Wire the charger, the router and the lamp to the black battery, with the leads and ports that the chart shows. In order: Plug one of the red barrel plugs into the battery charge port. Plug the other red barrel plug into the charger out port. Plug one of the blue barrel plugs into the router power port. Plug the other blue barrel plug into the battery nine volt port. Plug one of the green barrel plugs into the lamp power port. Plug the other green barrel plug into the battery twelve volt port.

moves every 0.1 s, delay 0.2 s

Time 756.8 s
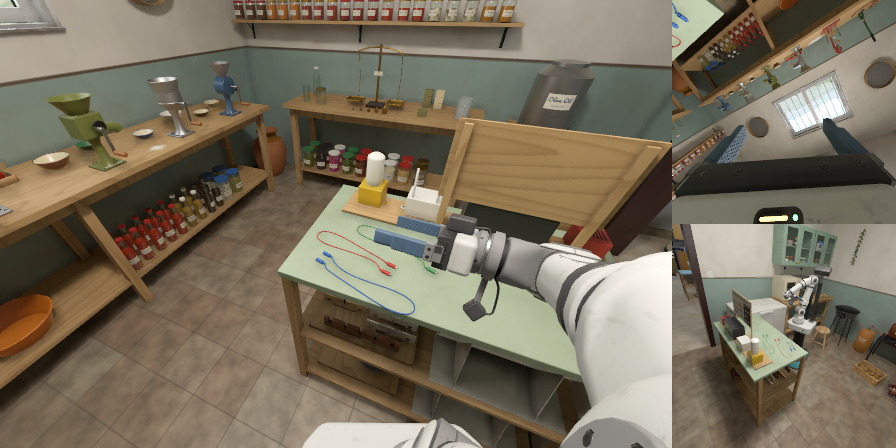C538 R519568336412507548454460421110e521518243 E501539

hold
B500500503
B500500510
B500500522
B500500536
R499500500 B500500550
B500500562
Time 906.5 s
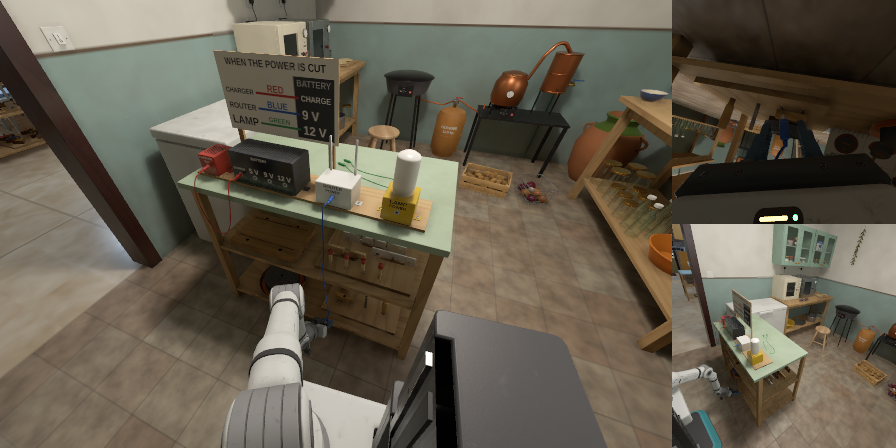C539 R487790415548559565412531536037e462664360 E425540

hold
hold
hold
hold
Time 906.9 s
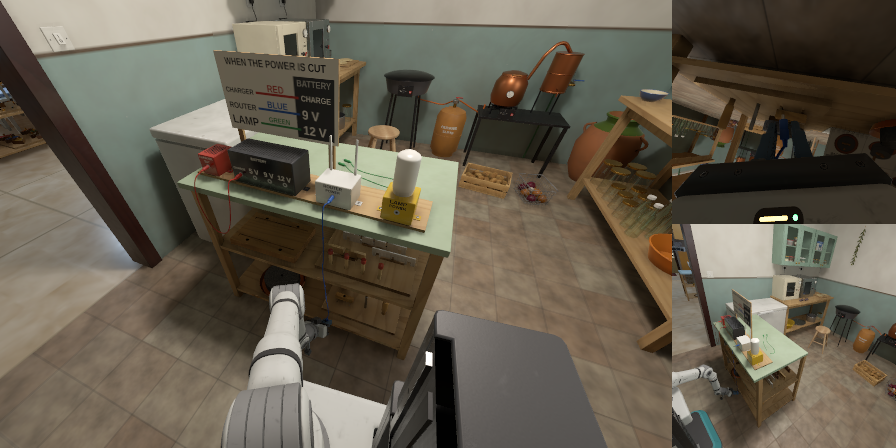C539 R487790415548559565412531536013e462664360 E425540

hold
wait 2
R497489495499503502500
R494476489498507504500
R491463487499511506500
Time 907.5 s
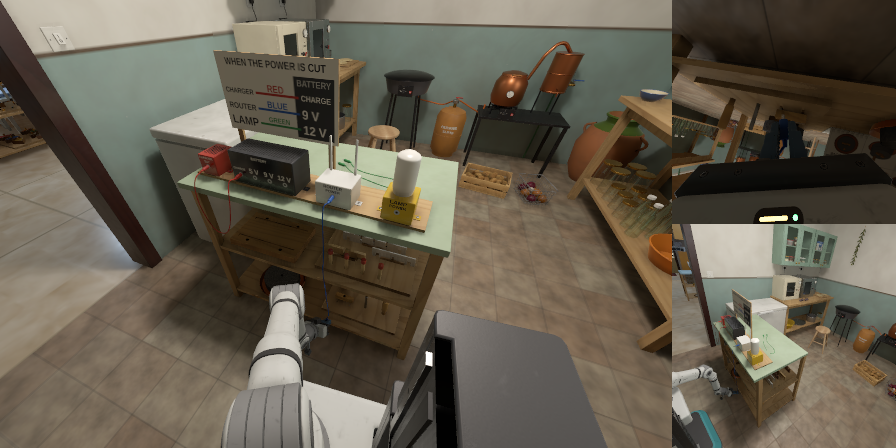C539 R487788414548560564412531537011e461661361 E425540

R488456485500513508500
R485451486502515508500
R484449487504515508500
R482448490505515508500
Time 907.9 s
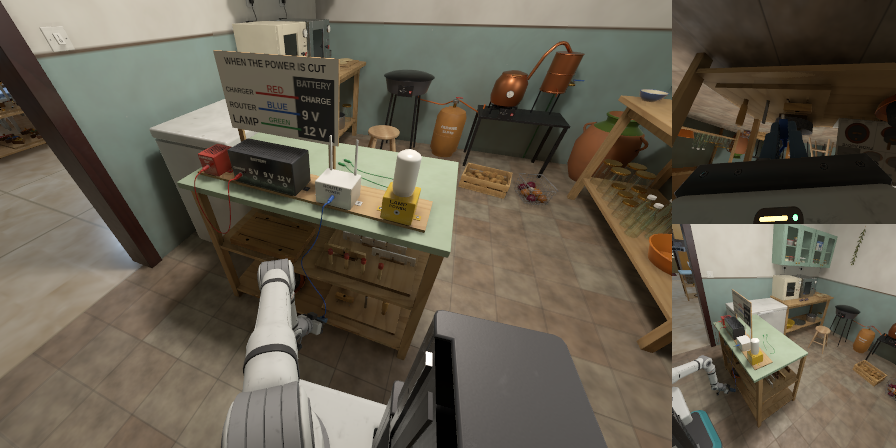C539 R482770408552565556418521553011e453639369 E425540

R481447492507516508500
R481448494508516508500
R481449495509515508500
R481450497510514508500
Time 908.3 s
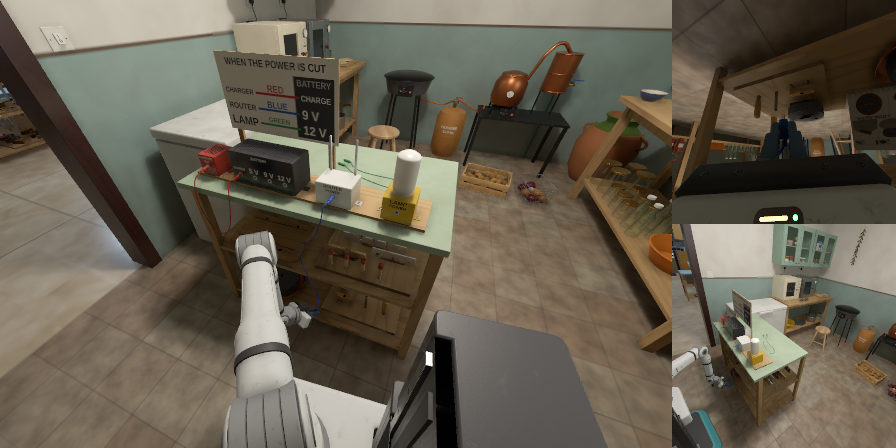C539 R474748404556566550430506571011e444616369 E425540

R481452498511514508500
R482455499511514509500
R483457500511513509500
R483458501511513509500
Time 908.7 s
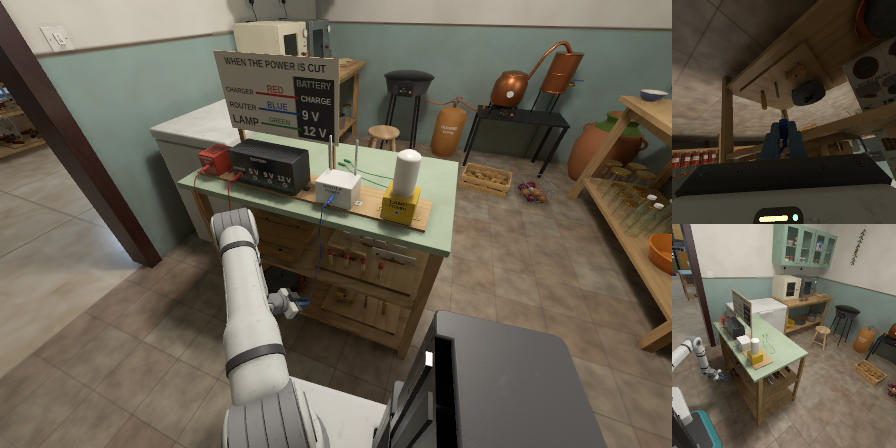C539 R466727403557566549447485583011e437595365 E425540

R483459502511513509500
R484460502511512509500
R484462503511512509500
R484463503512512510500
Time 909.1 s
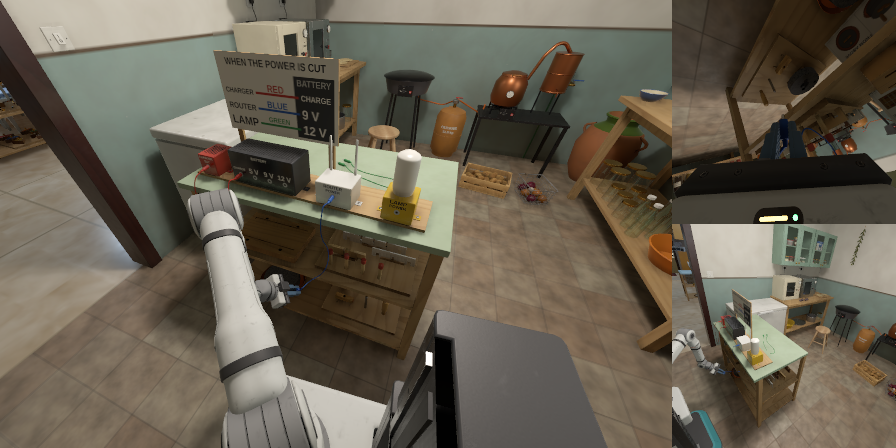C539 R458709403557566549467464587011e434579358 E425540

R485464503512512510500
R486465504511511510500
R485466505511511510500
R485466505511511510500
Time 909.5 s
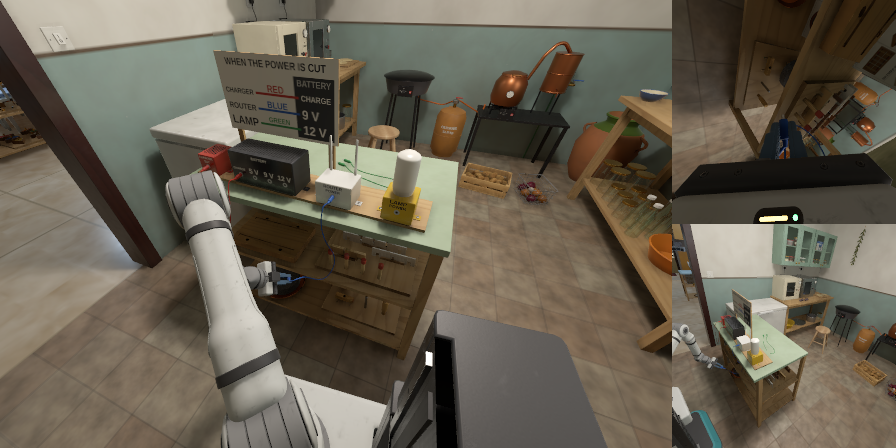C539 R451693405556566550489446583011e433566351 E425540

R486466505511511511500
R487467505511511511500
R486468506510511511500
R486469507510511512500
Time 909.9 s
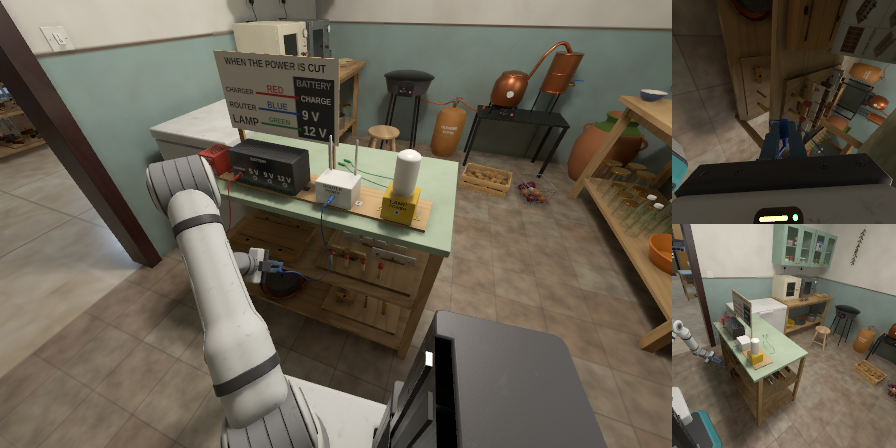C539 R445678407554567552513433573011e434555343 E425540

R487469507511511512500
R488469507511511512500
R488469507510510512500
R488469507510510512500
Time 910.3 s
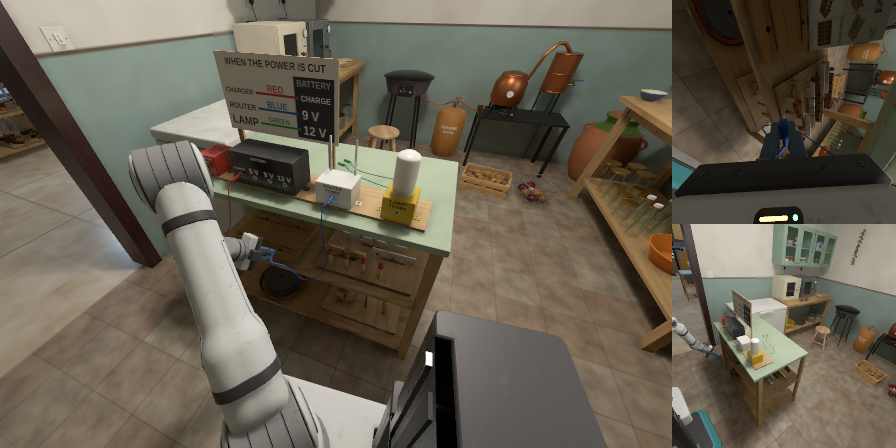C539 R439665410550568554537427558011e437546337 E425540

R488470508510510512500
R488471509509510513500
R488471509509510513500
R489471509509511513500
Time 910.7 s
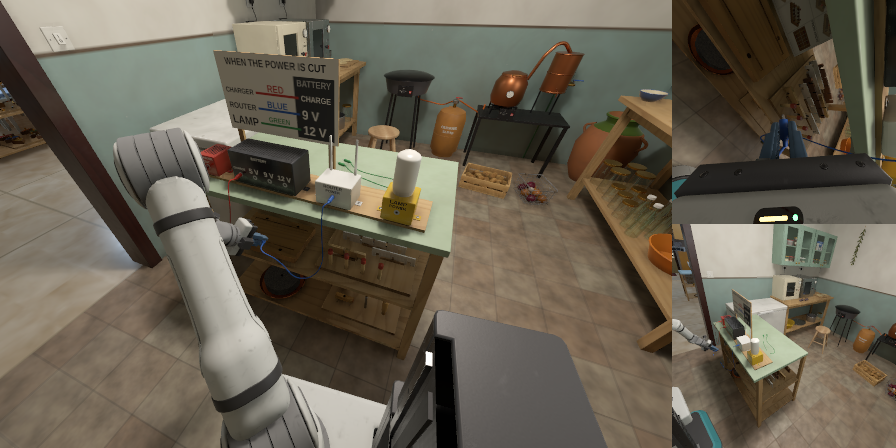C539 R434652413545569556559429540011e440540330 E425540

R489471510509511513500
R489471511509510513500
R490471511509510513500
R491472512509510514500
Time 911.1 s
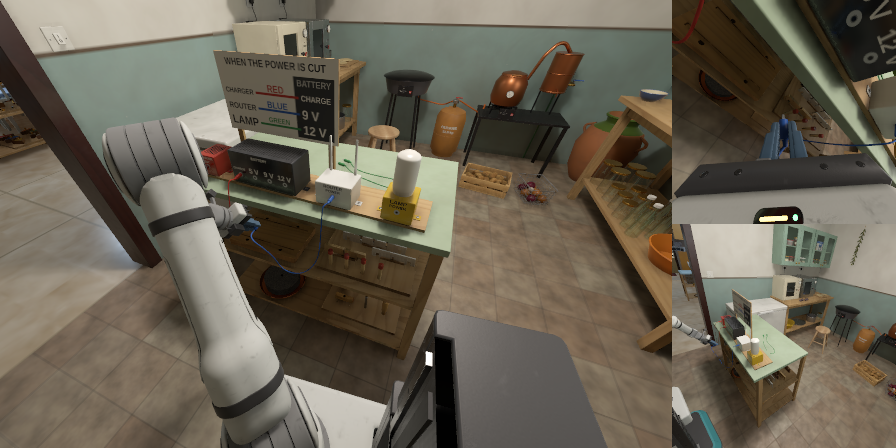C539 R428639418541570558577439520011e442535326 E425540

R491472512509510514500
R492473513508510513500
R493473514508510514500
R494474516508510514500
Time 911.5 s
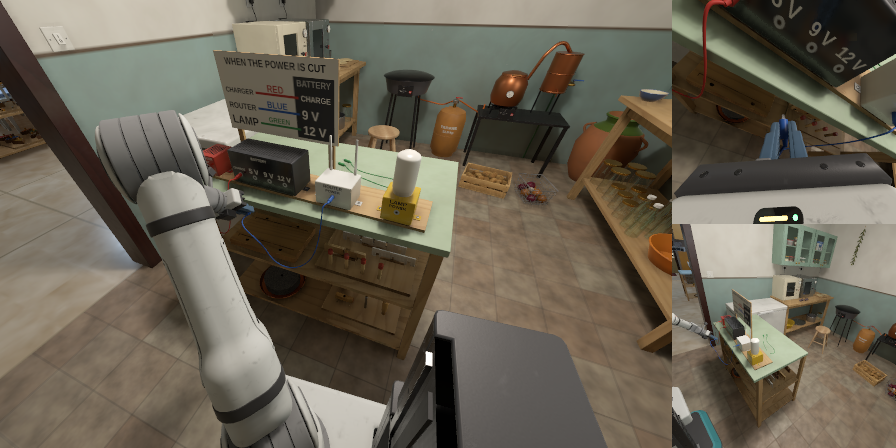C539 R424627423536571561590455499011e445532323 E425540

R495474517508510514500
R497475518507511514500
R499476519507511514500
R501479521507510513500
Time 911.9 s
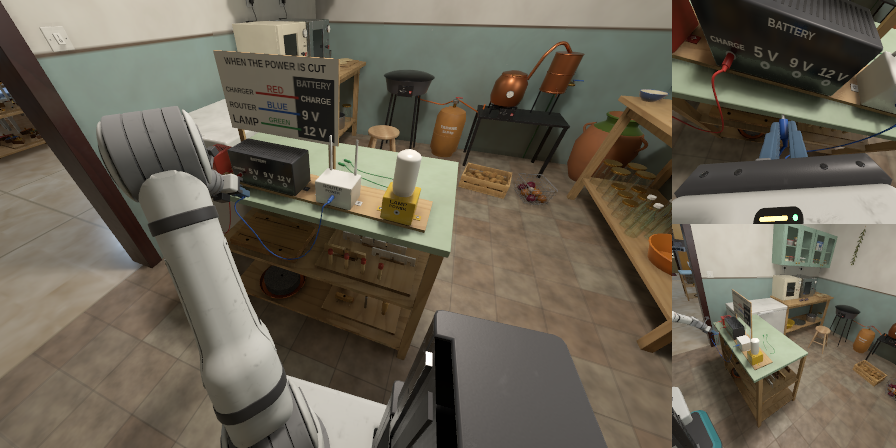C539 R422616430530571564595477480011e447531322 E425540

R503483521507510512500
R504488518505508510500
R504492513503506507500
R503496507502503503500
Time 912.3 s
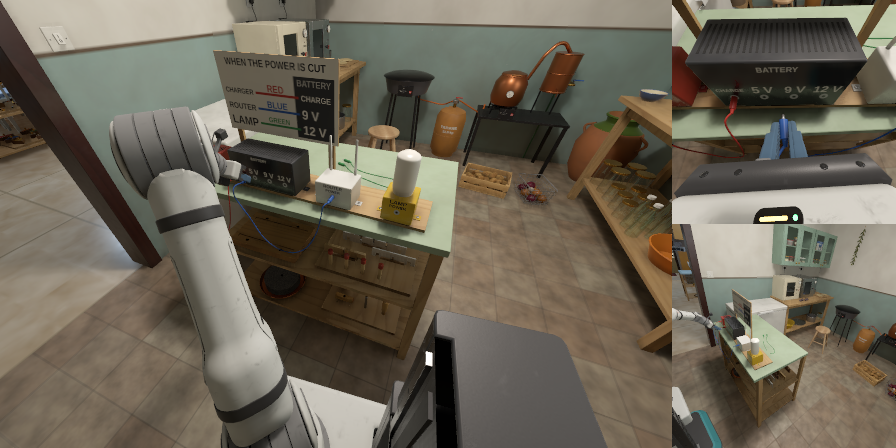C539 R422609439527570566594497465011e448532325 E425540

R501499502501501501500
hold
hold
hold
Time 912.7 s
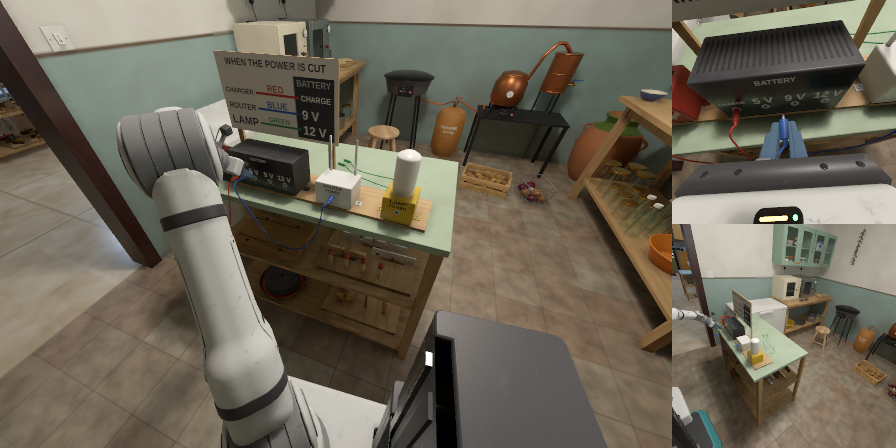C539 R423608441527570566593500462011e449533326 E425540

hold
hold
hold
R506508503499500500500
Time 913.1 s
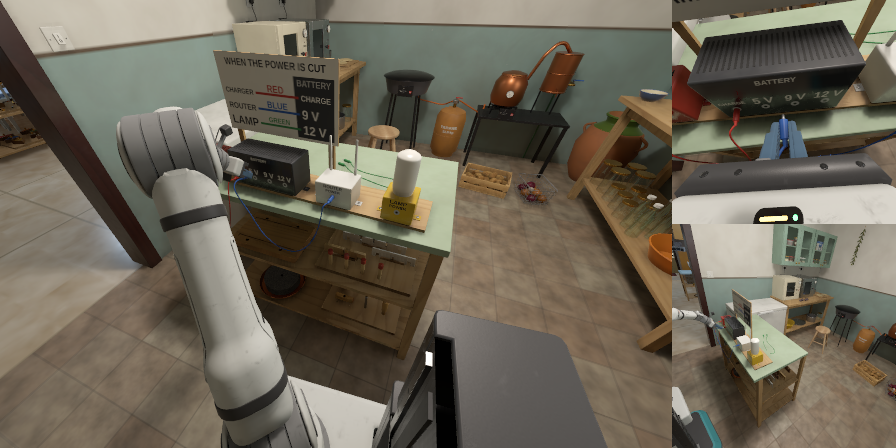C539 R423608441527570566593500462011e448533326 E425540

R512518505
R515524507498500500500
R515523507498499501500
R514520508
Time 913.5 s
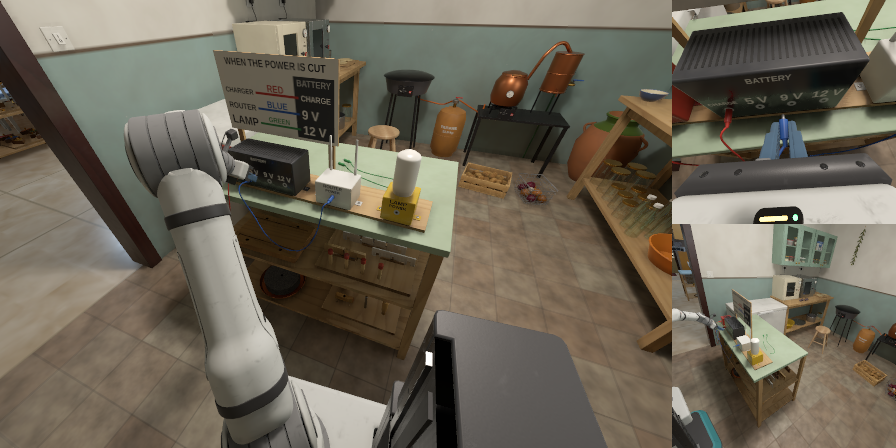C539 R427614443527571565593500462011e449534329 E425540

R511516508499500500500
R508510509499500500500
R506506510
R504502508
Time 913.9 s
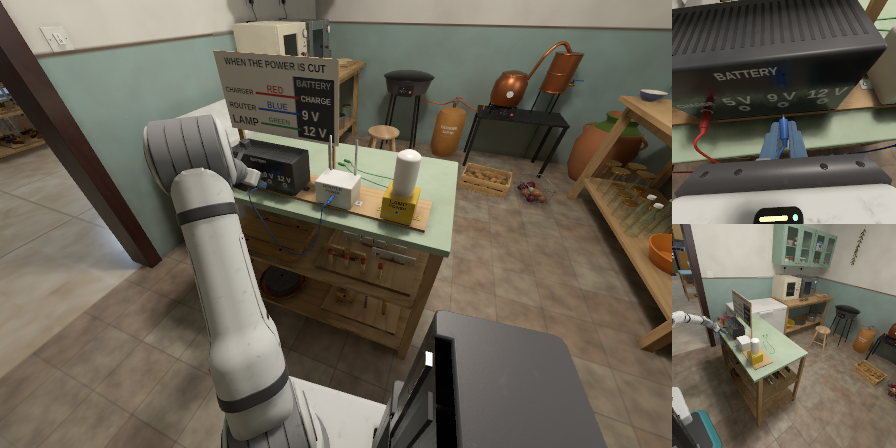C539 R432622447526573563593499463011e451537333 E425540

R503502507
R503501506
R503500506
R503500507
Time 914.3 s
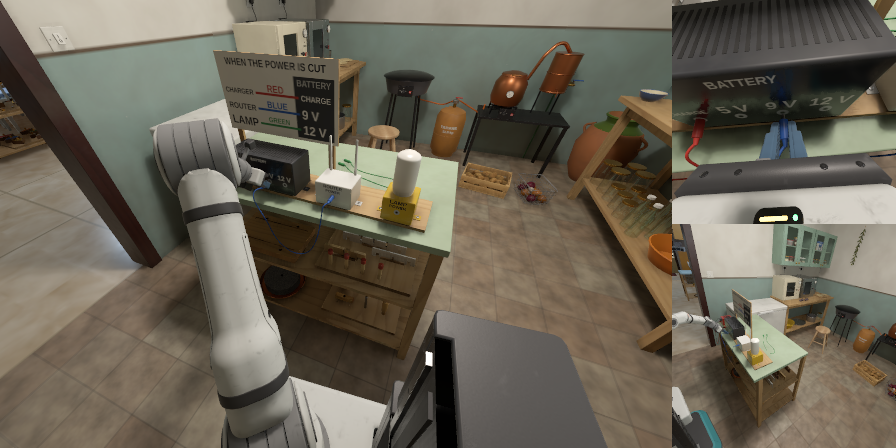C539 R434623450526573563593500463011e451539335 E425540

R504500509
R505500510
R506500511
R505500509
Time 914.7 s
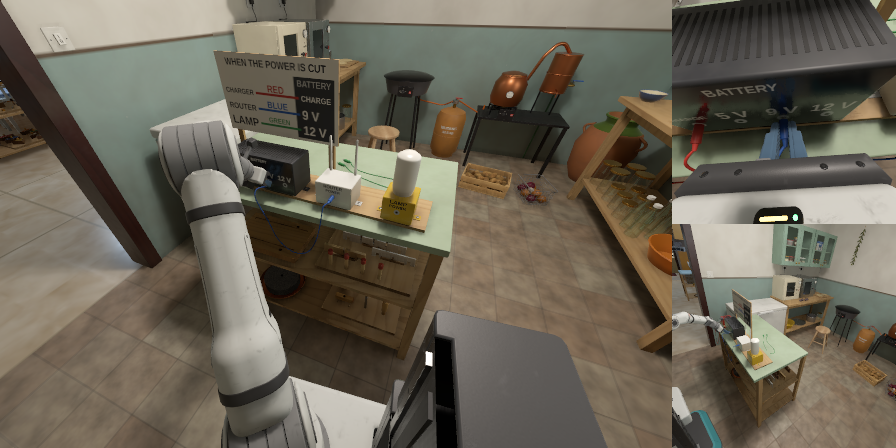C539 R434622453525573563593500463011e451540337 E425540

hold
hold
hold
R503500505
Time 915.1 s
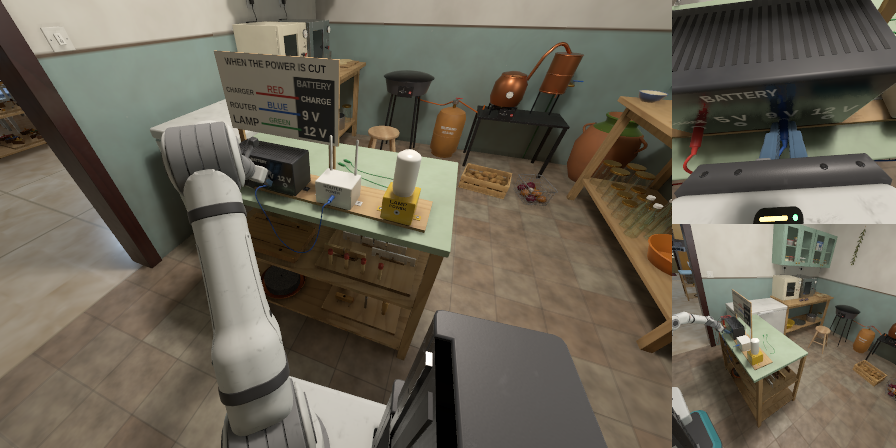C539 R435622453525574563593500463011e451540338 E425540

R502500502
R501500500
R500500498
R500500497
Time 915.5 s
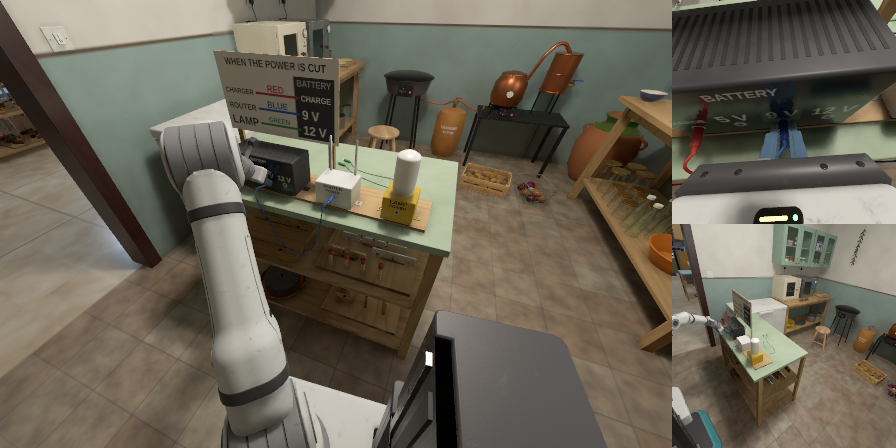C539 R434622453525573563593500463011e451540337 E425540

hold
hold
R499500497499500500516
hold
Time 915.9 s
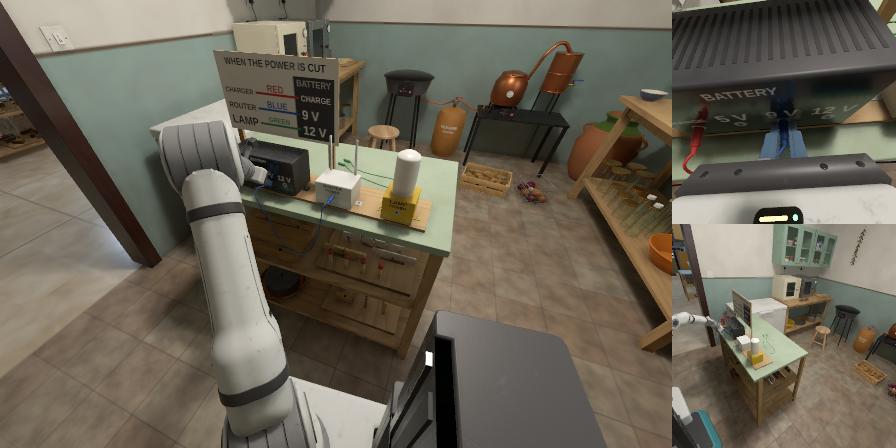C539 R434622452525573564593500463011e451540336 E425540

R499500498500501500500
R500500500
R498495496
R496487489
